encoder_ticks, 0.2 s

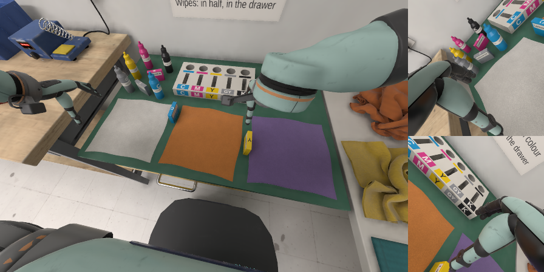R joints 130 53 -101 129 -137 87 -95, 463 -56 929, 1 0 -100, 100 -3 1, 81, tips 13 -9 104, 18 87 105, 3 87 105. L joints -23 81 53 134 104 -88 59, 390 403 941, 0 0 -100, -100 0 0, 81, tips 13 10 103, 18 -89 104, 3 -90 105. Torso joints 150. Base. Head 10 48. Camera 196 15 1240, 45 11 -89, 17 -98 -4
3524,2654,901,3519,494,3036,971,81,13,-9,104,18,87,105,3,87,105,1786,2969,2652,3572,3234,1052,2717,81,13,10,103,18,-89,104,3,-90,105,150,0,0,2048,2161,2595

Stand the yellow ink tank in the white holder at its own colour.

3520,2655,890,3598,456,3068,1038,81,13,-9,104,18,87,105,3,88,105,1786,2969,2651,3572,3233,1053,2716,81,13,10,103,18,-89,104,3,-90,105,150,0,0,2048,2162,2595
